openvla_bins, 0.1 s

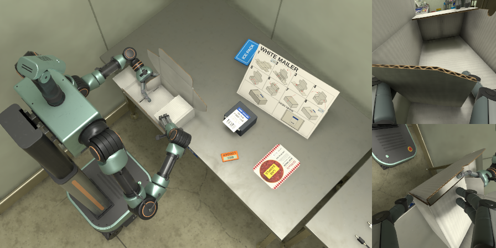R -94 18 1946, -31 -18 93, -27 -92 -27, 85, tips 0 -51 145, 12 51 147, -12 52 146. L -141 -166 2090, 63 77 9, -77 64 -5, 110, tips 0 64 145, 12 -63 147, -12 -63 146. Base. Camera 2672, -4 -40 -92

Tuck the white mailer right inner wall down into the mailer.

134 122 131 125 130 125 170 128 128 128 128 128 128 128 127 129 128 128 128 128 128 128 217 128 127 128 128 128 128 128 128 128 128 128 128
